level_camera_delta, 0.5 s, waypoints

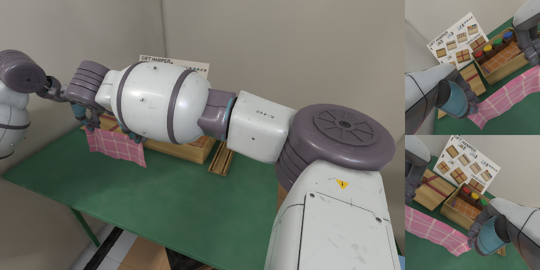R -202 392 503, 1 100 0, 37 0 93, 0, tips 21 52 151, 29 67 154, 6 64 152. L -379 392 571, 0 100 -1, -37 -1 -93, 0, tips 20 -48 154, 30 -63 155, 5 -60 154. Base. Camera 1376, 1 60 80, 100 -1 0

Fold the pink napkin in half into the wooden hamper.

R526498494500500500500t504520492i500484493m501496498 L527497494500501500500t505469487i498520491m501507496 B500500500
